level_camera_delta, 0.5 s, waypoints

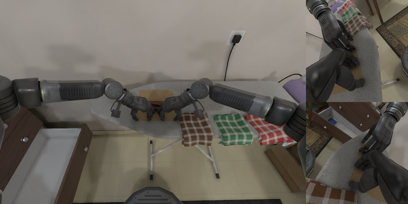R 78 546 364, 0 100 0, -100 0 8, 42, tips 14 18 124, 21 75 125, 3 75 125, -13 76 122, -27 78 109. L -50 546 365, 0 100 0, -100 0 -10, 41, tips 15 -19 124, 21 -75 125, 4 -75 125, -13 -76 122, -28 -78 109. Base. Head 0 49. Camera 1440, 0 76 65, 100 0 0

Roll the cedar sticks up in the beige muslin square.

R497503500500500500488t501506500i500494500m501493500r500491500l500495500 L503503500500500500490t500495500i500505500m500506500r500509500l500507500 B500500500 E500500
